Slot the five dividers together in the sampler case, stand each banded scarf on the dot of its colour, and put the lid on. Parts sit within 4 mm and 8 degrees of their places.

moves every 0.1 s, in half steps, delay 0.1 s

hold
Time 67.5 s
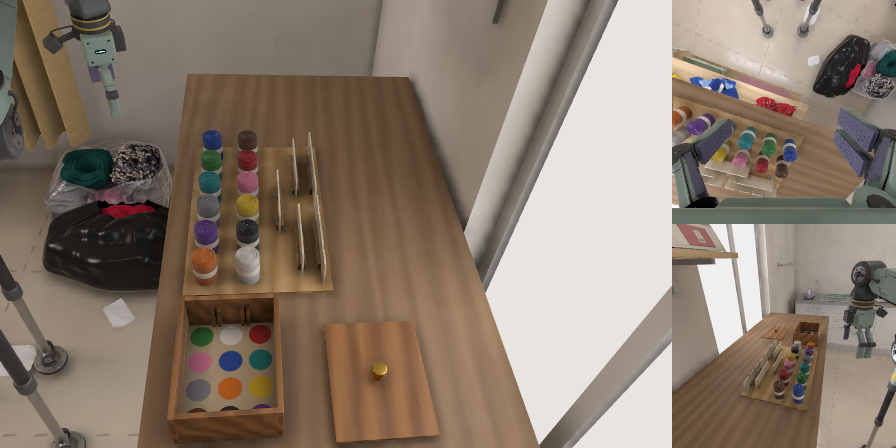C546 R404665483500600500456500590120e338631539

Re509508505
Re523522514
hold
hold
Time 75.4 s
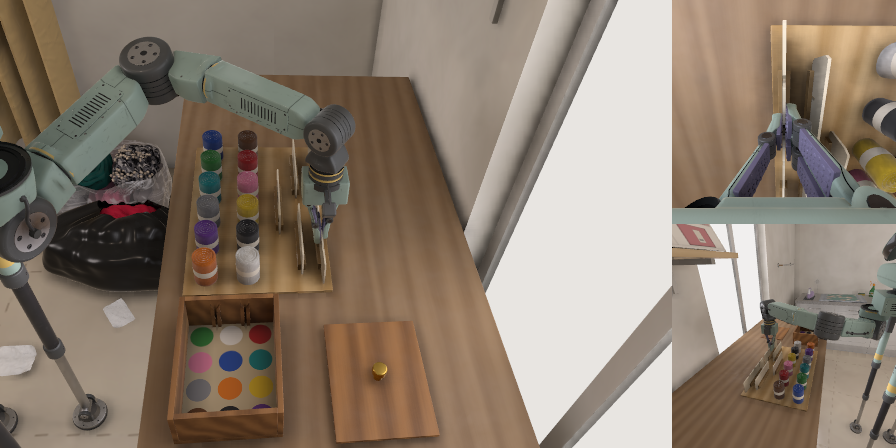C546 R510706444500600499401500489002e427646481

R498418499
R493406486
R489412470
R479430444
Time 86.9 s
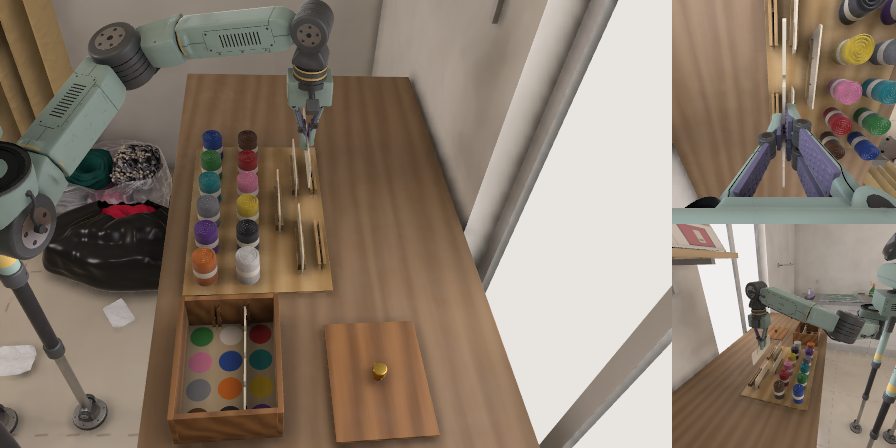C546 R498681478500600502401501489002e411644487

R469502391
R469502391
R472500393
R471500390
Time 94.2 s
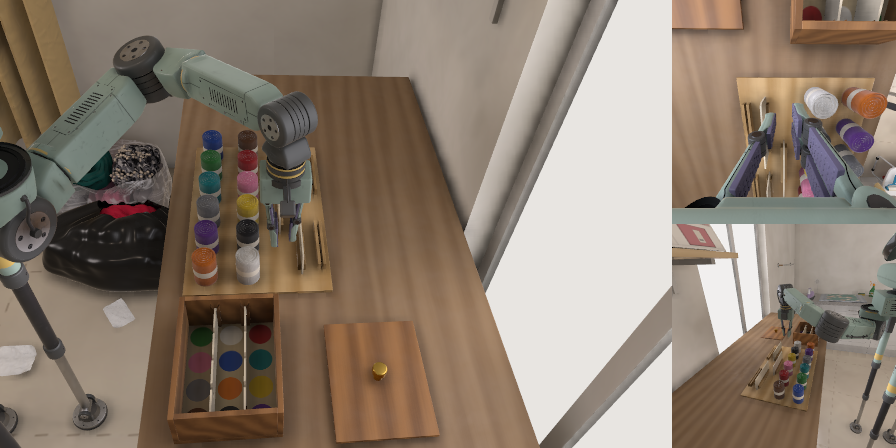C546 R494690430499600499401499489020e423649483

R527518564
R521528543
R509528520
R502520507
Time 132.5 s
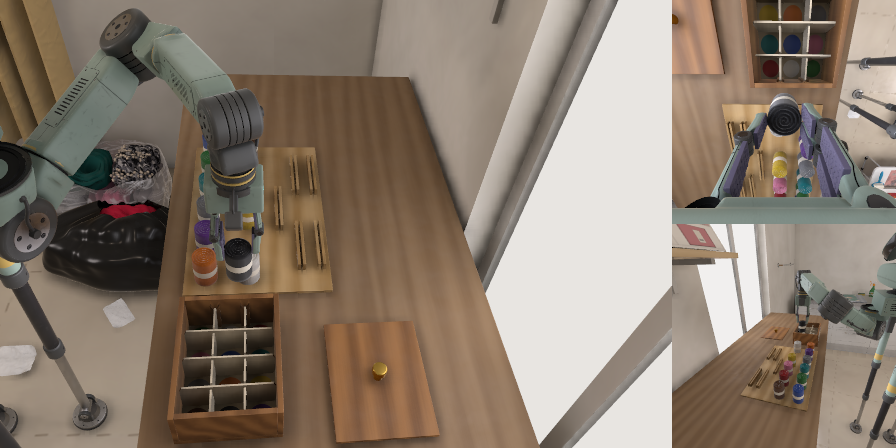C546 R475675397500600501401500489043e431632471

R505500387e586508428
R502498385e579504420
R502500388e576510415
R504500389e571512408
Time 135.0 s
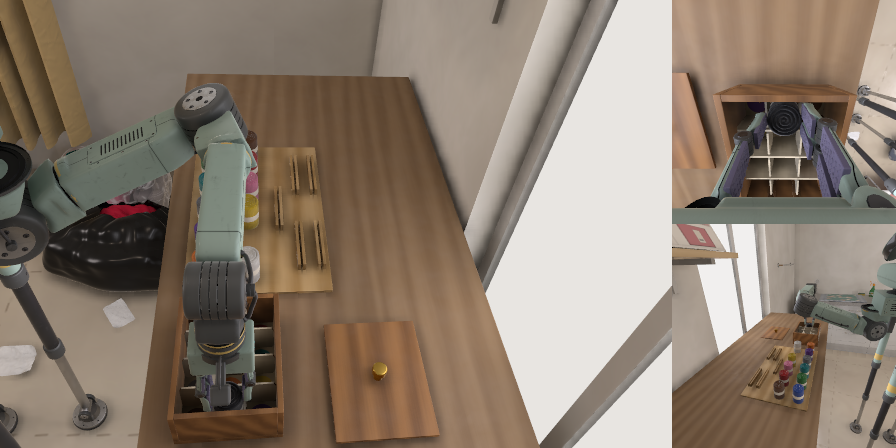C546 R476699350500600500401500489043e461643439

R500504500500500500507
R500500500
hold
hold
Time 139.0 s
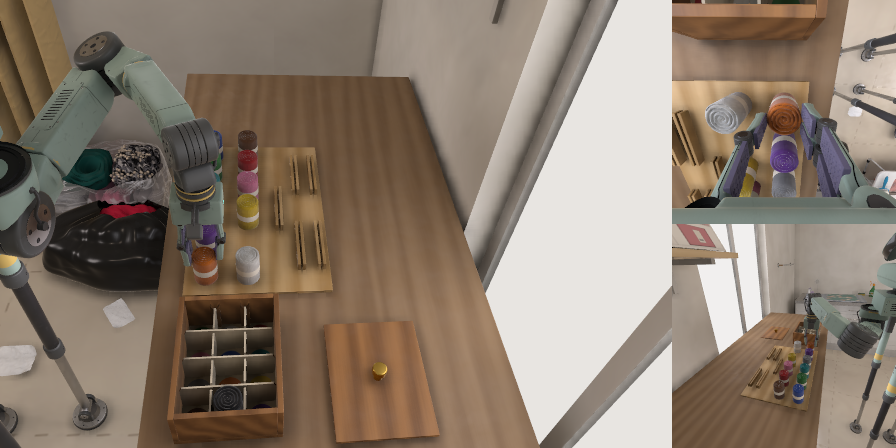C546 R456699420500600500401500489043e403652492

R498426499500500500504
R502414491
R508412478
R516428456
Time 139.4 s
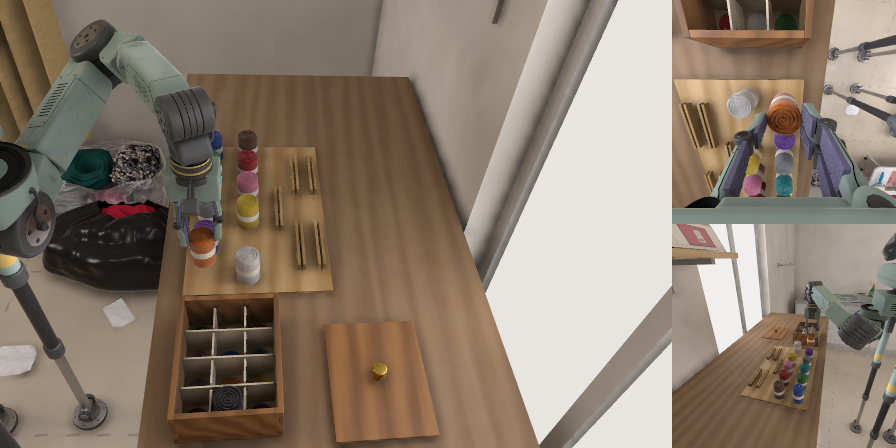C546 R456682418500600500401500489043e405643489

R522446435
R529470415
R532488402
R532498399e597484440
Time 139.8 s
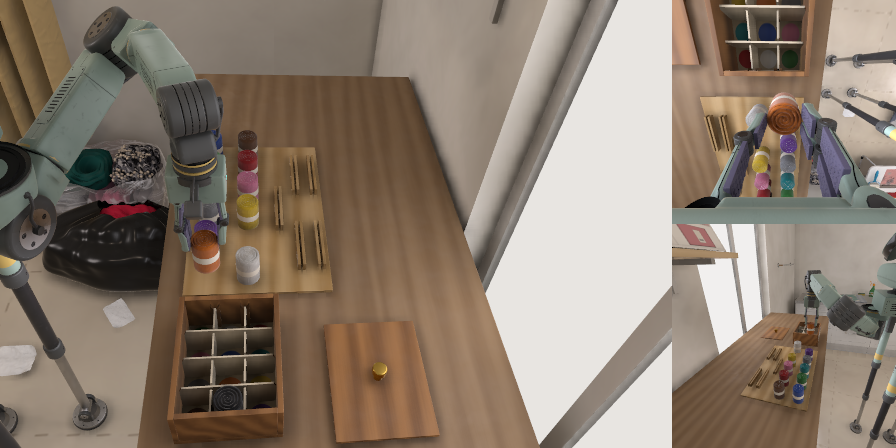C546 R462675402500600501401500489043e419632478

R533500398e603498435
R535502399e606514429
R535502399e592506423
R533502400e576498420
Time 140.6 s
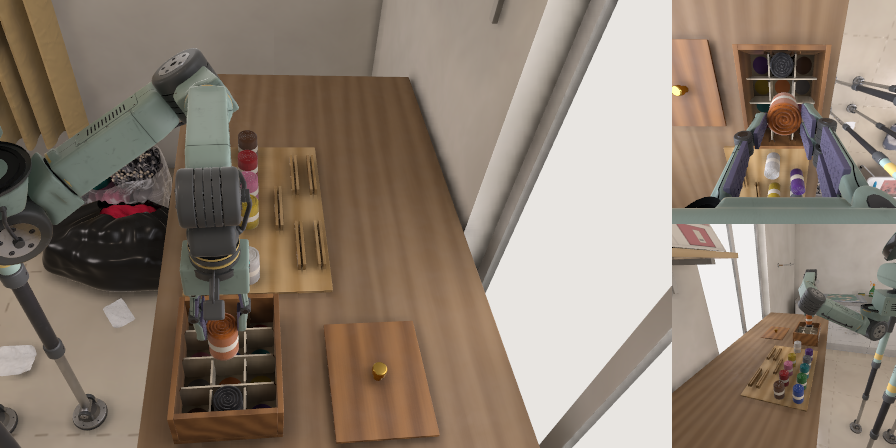C546 R474677364500600500401500489043e452635449

R502522491
R500512500
hold
hold
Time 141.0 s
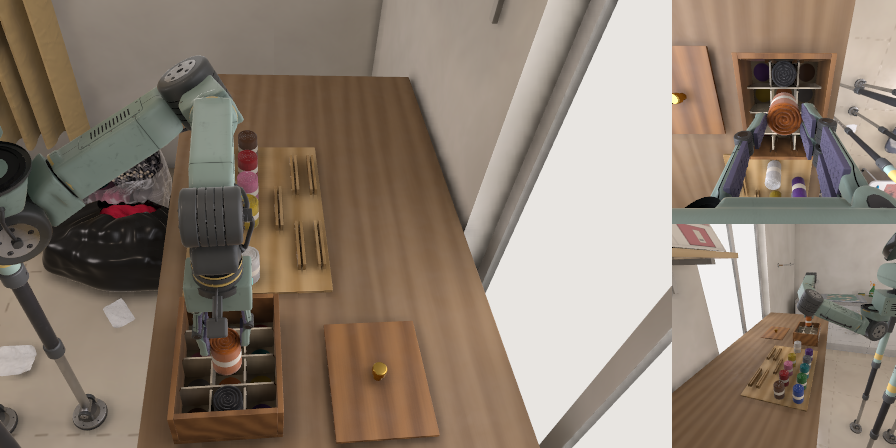C546 R475680363500600500401500489043e453636449

R500504500
R502512501
R502524501
R499534502
R500542500
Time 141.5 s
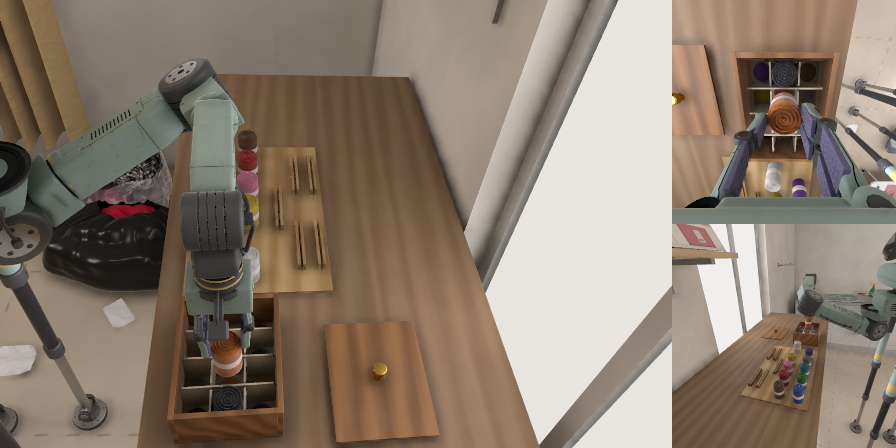C546 R475684363500600500401500489043e454638450

R500546500
R500544500
R500542500
R500536500
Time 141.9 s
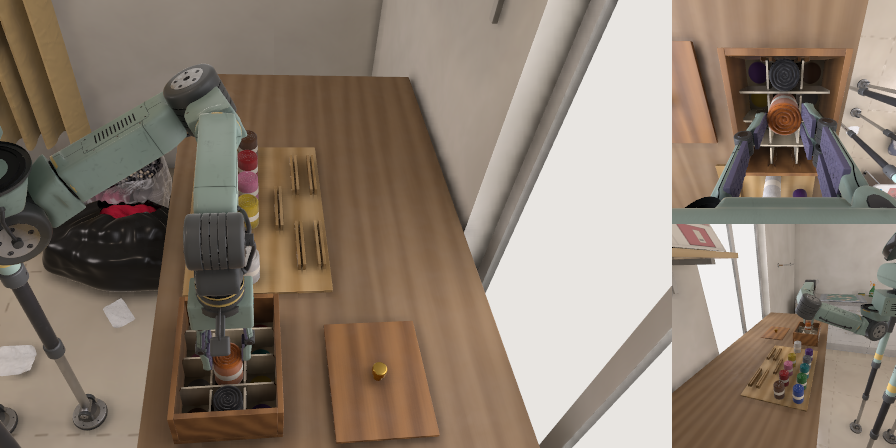C546 R475693363500600500401500489043e455642451

R500530500
R497526500
R500520500
R500512500
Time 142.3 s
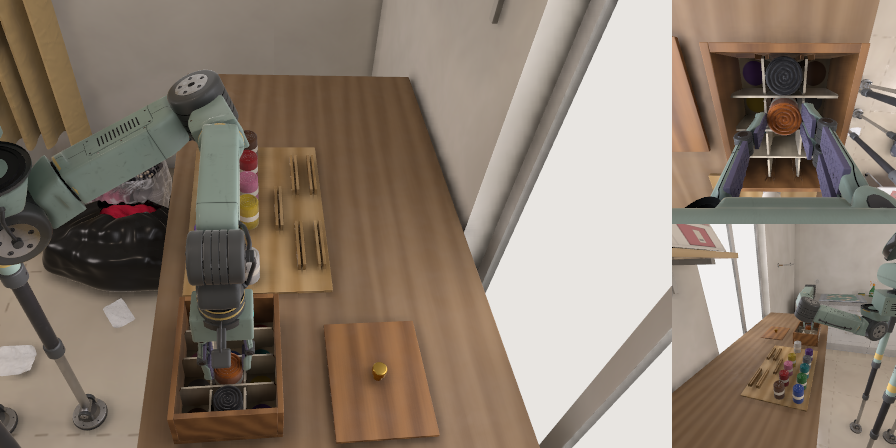C546 R474699363500600500401500489043e456644451

R500508500500500500510
R500504500500500500507
hold
hold
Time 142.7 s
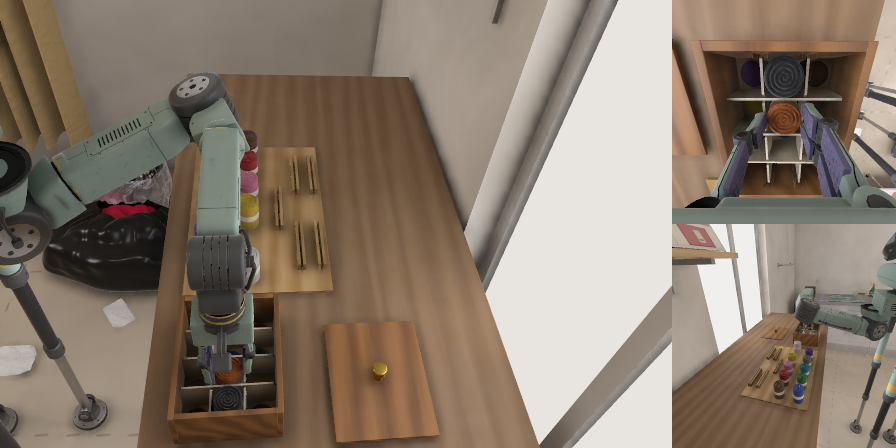C546 R475701363500600500401500489050e456645451

hold
hold
R500486500500500500510
R500472503
R497454516
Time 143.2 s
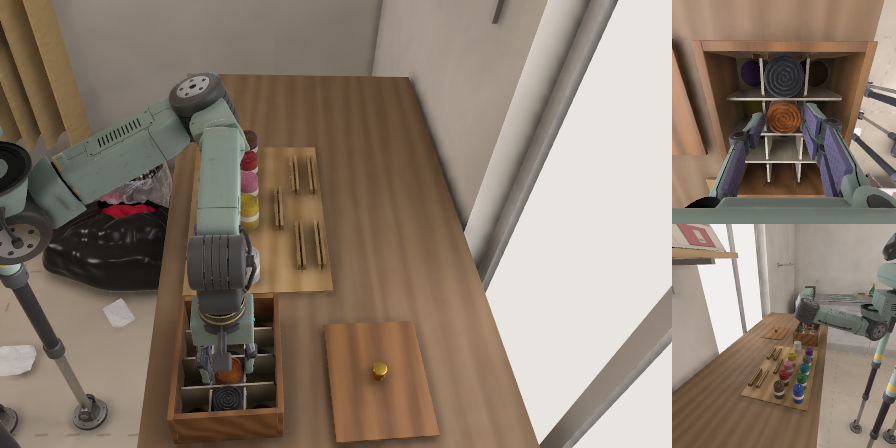C546 R475699363500600500401500489054e455644451

R493446533
R486460564
R481482591
R479496607
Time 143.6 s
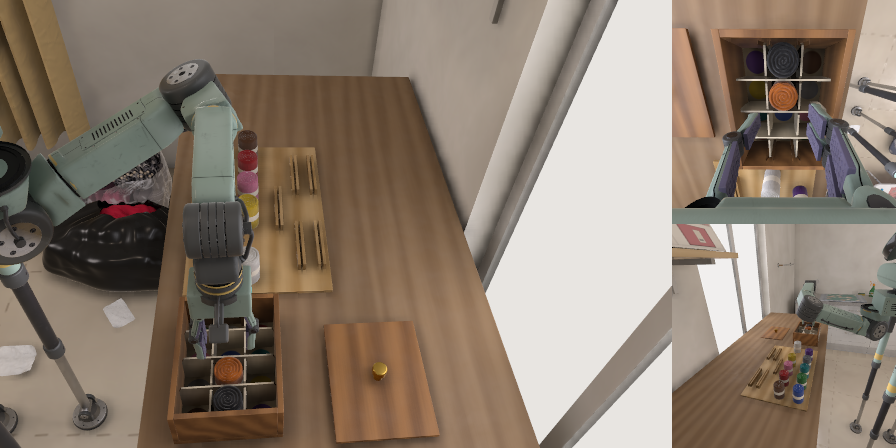C546 R473690373500600500401500489060e447642462

R479500607
R477500609
R477500609e410514571
R479500610e398502563
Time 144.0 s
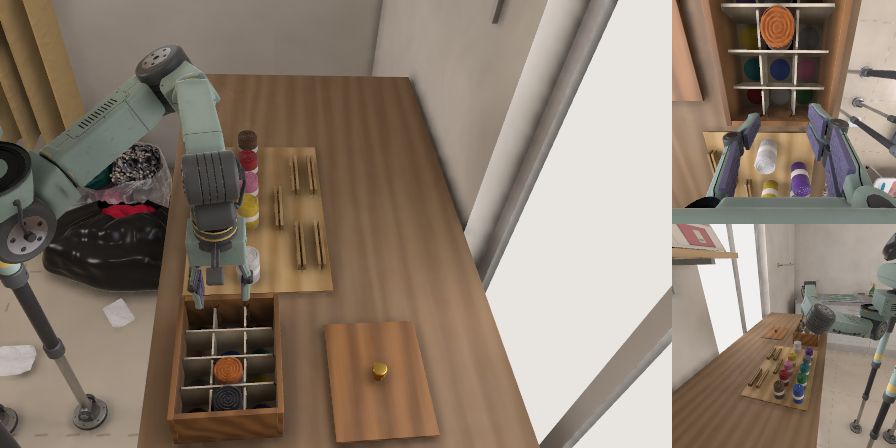C546 R468690395500600499401500489060e430647479

R478500611e393504557
R478500611e385494548
R479502607e393500538
R477500609e390496529
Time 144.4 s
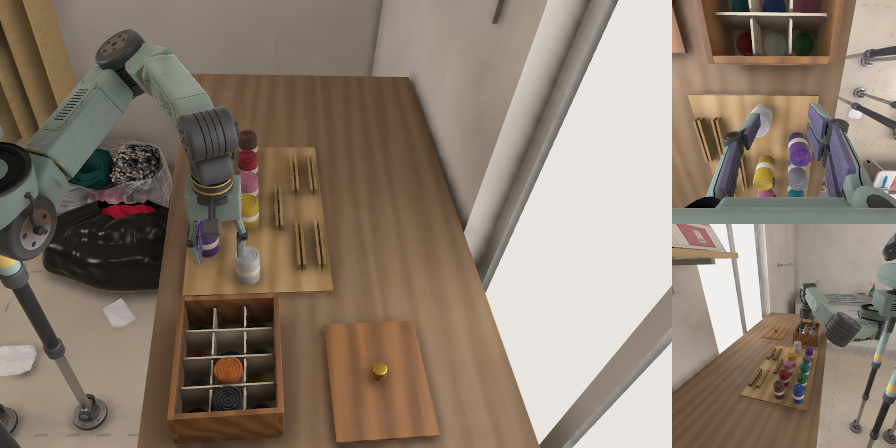C546 R464690418500600499401500489060e407647490

R479500610e392498520
R479500607e400502513
R479500607e407492503
R477500609e412496500
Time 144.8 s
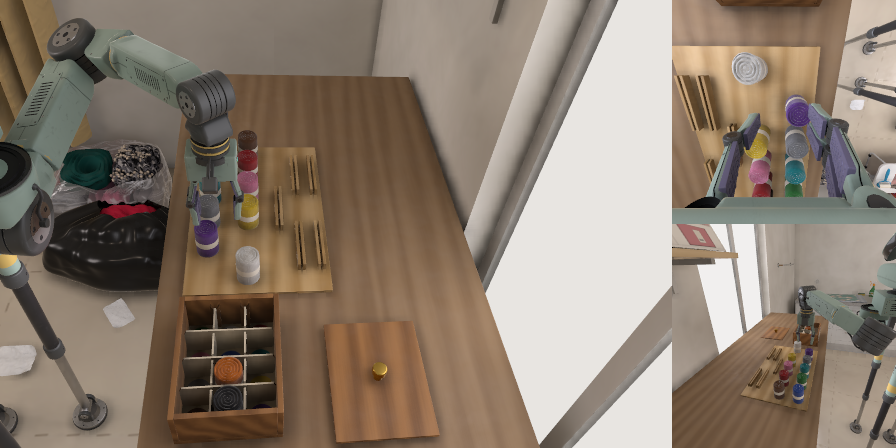C546 R459690441500600499401500489060e385647493

R477500609e423506499
R477500609e428496492
R480500608e438492490
R479500607e451504493
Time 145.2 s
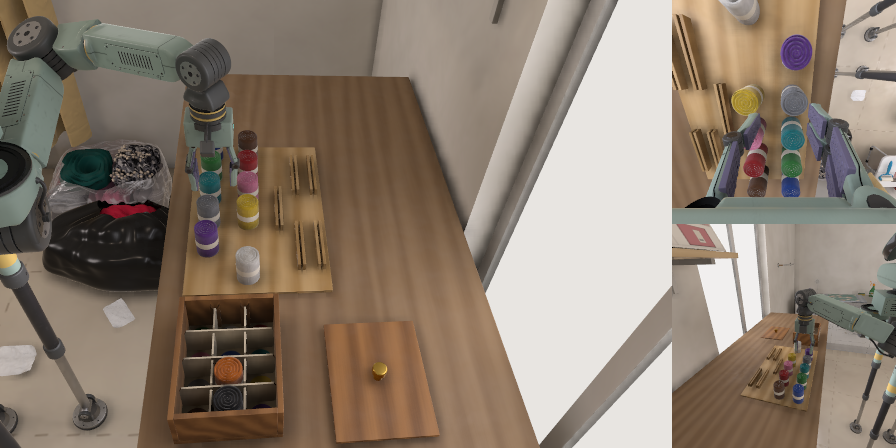C546 R454690464500600499401500489060e369647492

R479500607e460510495
R480500608e463488488
R479500607e469484487
R478500604503500500500e480496493
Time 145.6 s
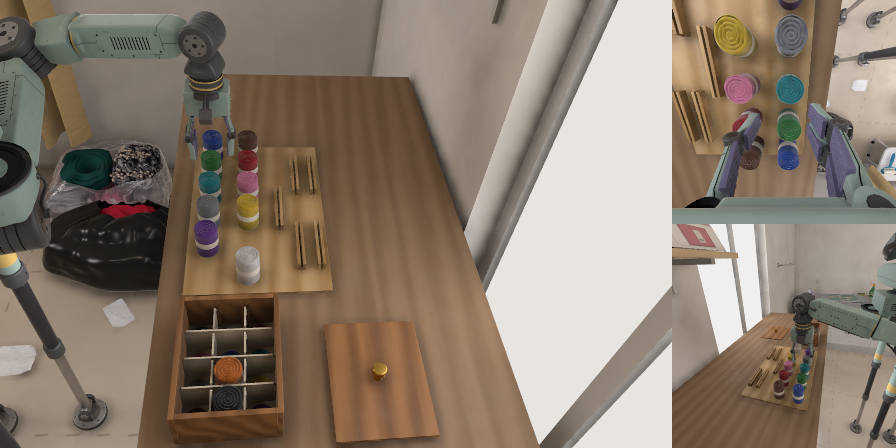C546 R450690487500600499401500489060e361647490

R481500598
R485506584
R489512564
R495518537
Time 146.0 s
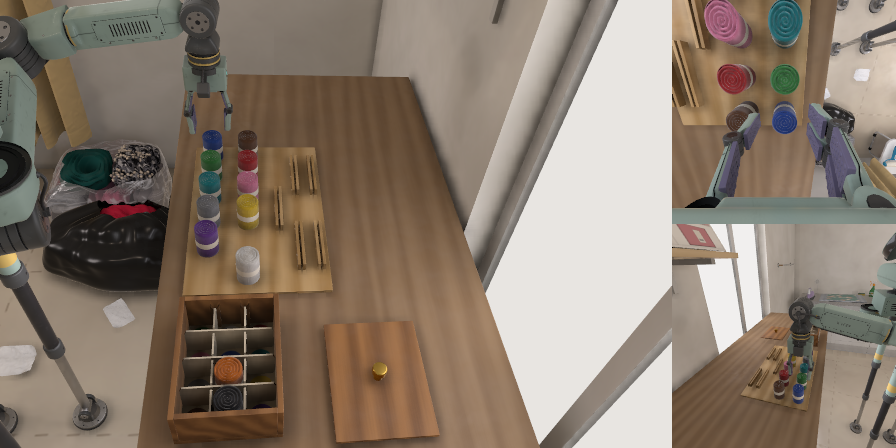C546 R446691506500600499401500489060e359649490

R498518514
R502512501
hold
hold
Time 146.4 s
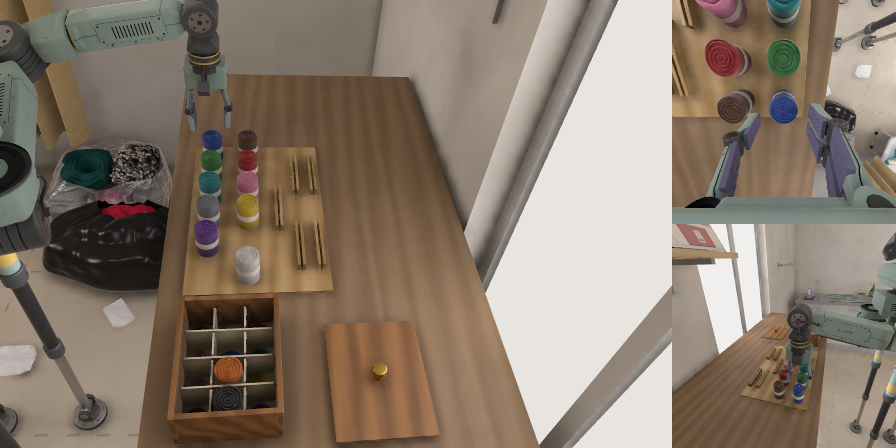C546 R445694509500600500401500489060e359650491

R500500500
R500502500
R500512500
R501522498
R503530500
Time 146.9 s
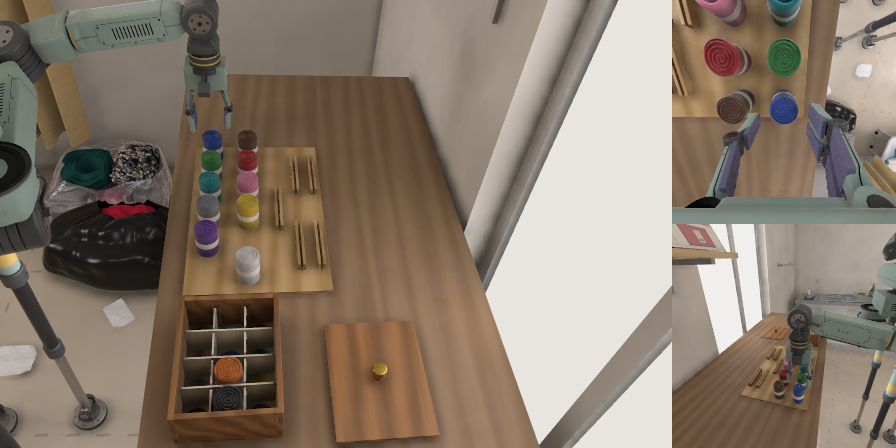C546 R445695509500600500401500489060e359651491

R502532501
R500526500
R500516500500500500478
R500508500
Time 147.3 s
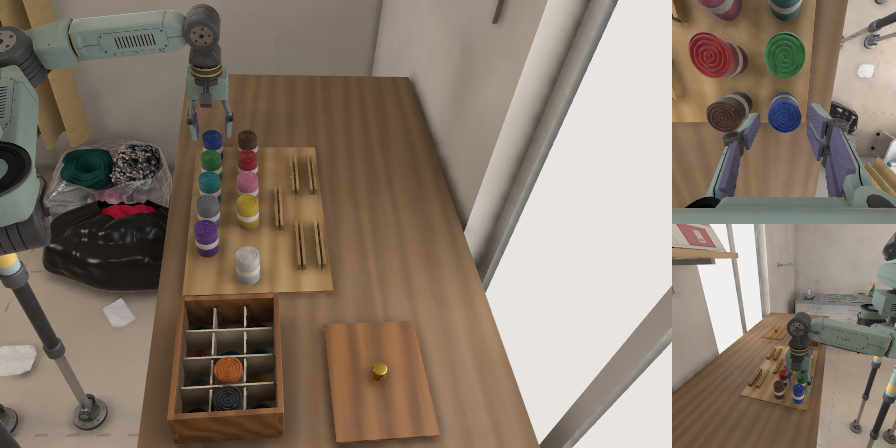C546 R446701509500600500401500489060e358654491

R500504500
hold
hold
hold
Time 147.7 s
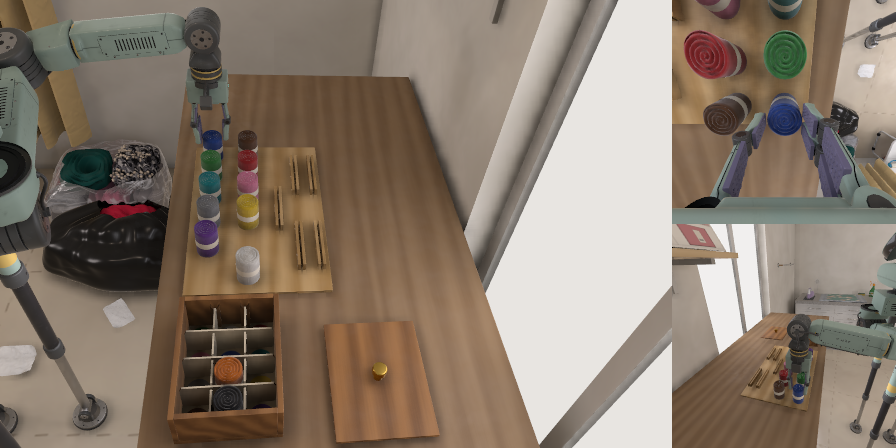C546 R446702509500600500401500489043e358654491

hold
R500500500500500500493
R500500500500500500504
hold
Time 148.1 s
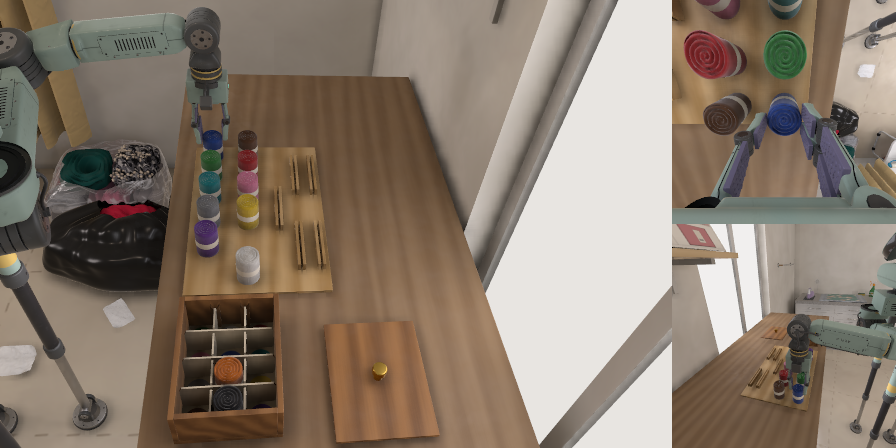C546 R446702509500600500401500489043e358654491

hold
R500488500
R500470500
R500442500
R500418497
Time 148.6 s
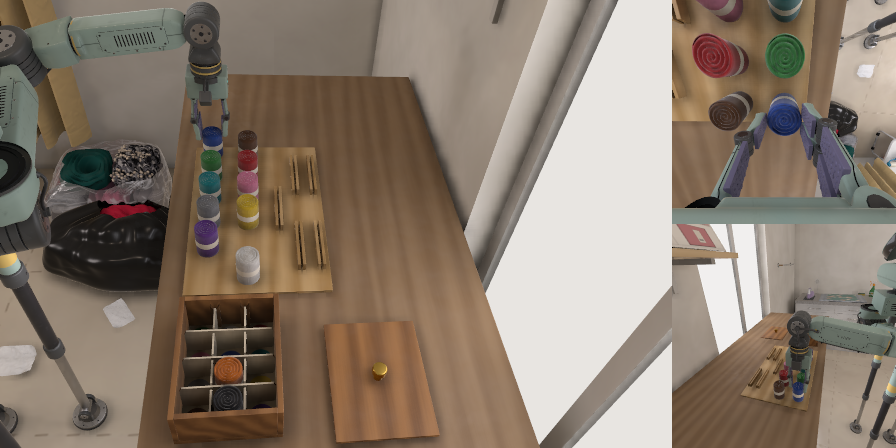C546 R446696510500600500401500489043e359651491

R503406487
R506408471
R511428449
R516452428
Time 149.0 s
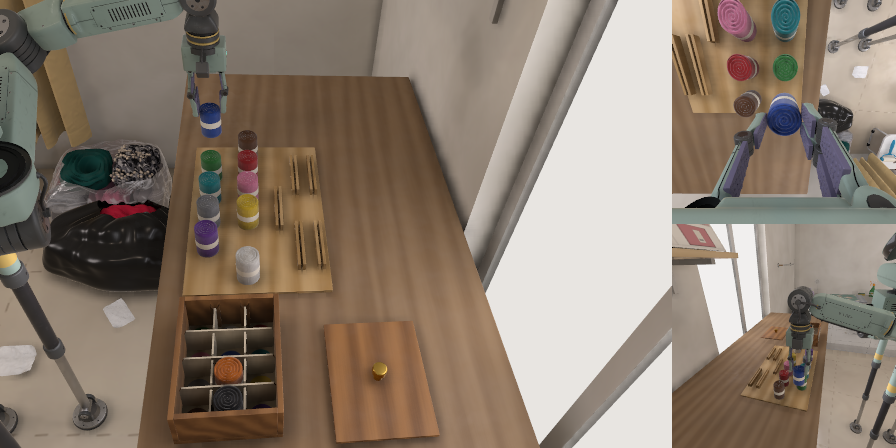C546 R447677503500600500401500489043e361642489

R520478407
R523492394
R524500387
R522500389
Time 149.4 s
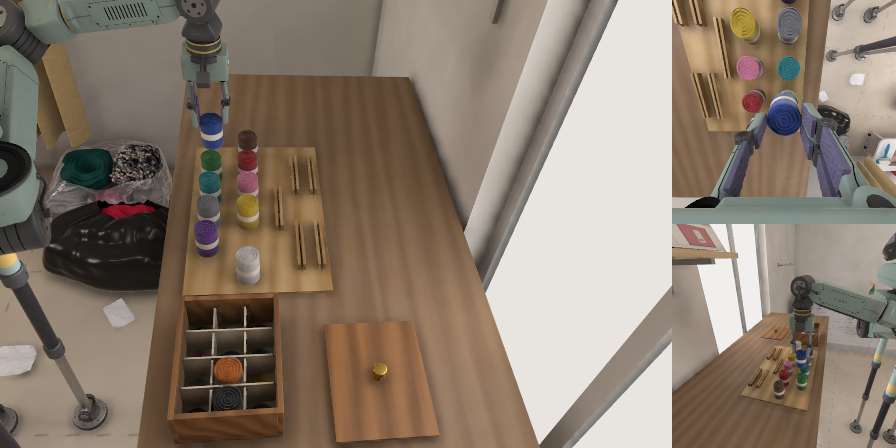C546 R451674483500600501401500489043e364637488

R524500387e539492504
R524500387e549498507
R524502387e558502509
R524502390e568506509
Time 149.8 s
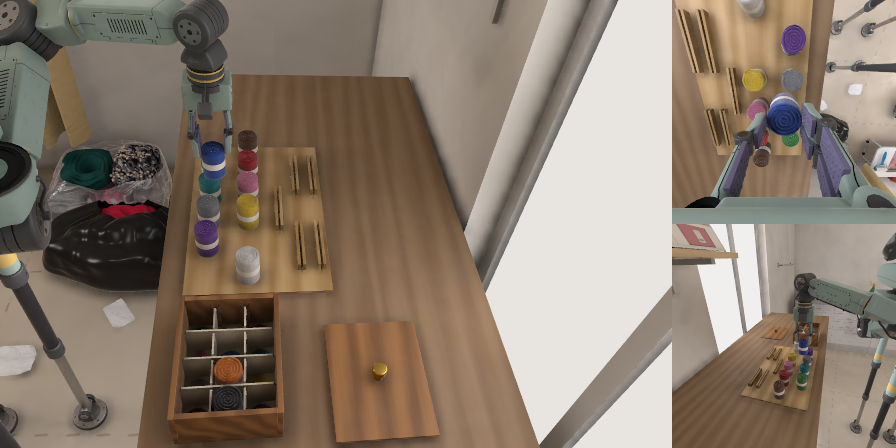C546 R456674459500600501401500489043e374636488

R525502388e574500504
R524500387e588508503
R524500390e589496493
R524500387
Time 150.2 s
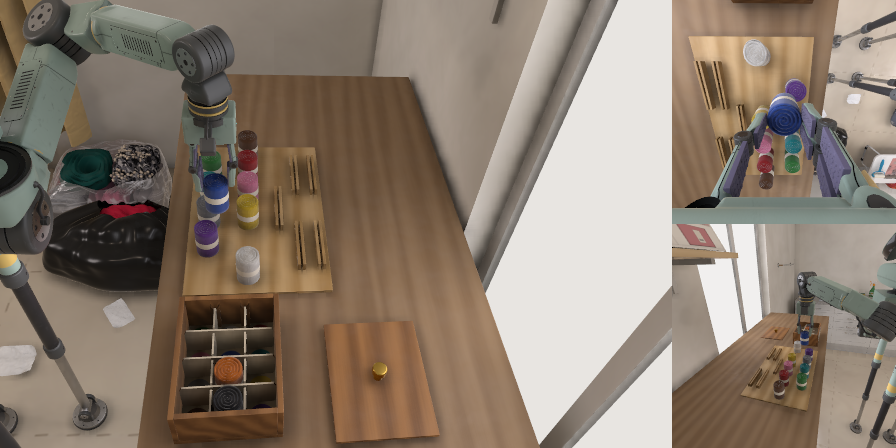C546 R461675436500600501401500489043e391636488

R525500388
R524500390e595486470
R525500388e614510470
R525500388e614512462
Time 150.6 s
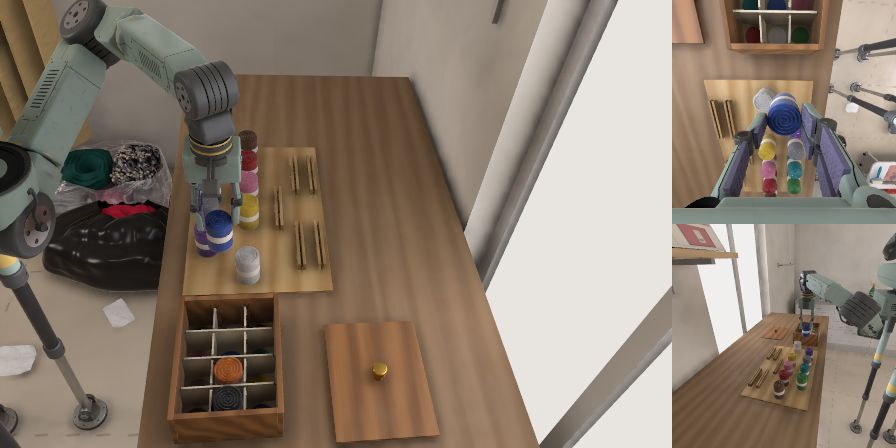C546 R466675413500600501401500489043e411632482

R524500387e612506450
R522500389e605502439
R523500391e592498433
R523502397e589508431
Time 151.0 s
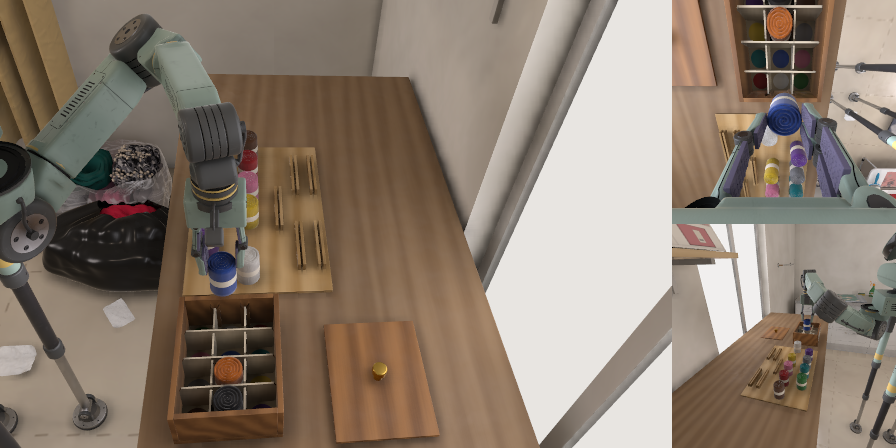C546 R470675389499600501401500489043e433632469

R518512416e574516442
R513524438e550512458
R508526468
R503522490
